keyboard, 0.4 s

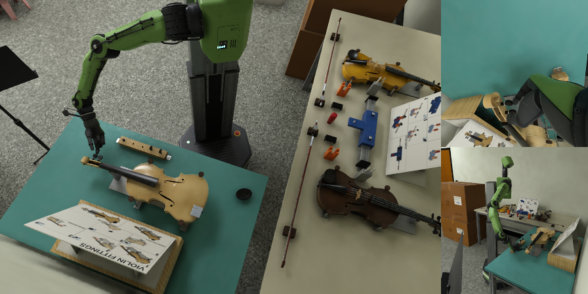R -529 1168 572, 25 1 -97, 16 99 5, 13, tips 15 28 125, 14 69 126, 6 44 74, -10 40 66. Base. Camera 1289, 3 89 45, 100 -3 0

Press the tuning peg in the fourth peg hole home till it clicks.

> a1 r1 s2 e1 x3 index 0 -2 0
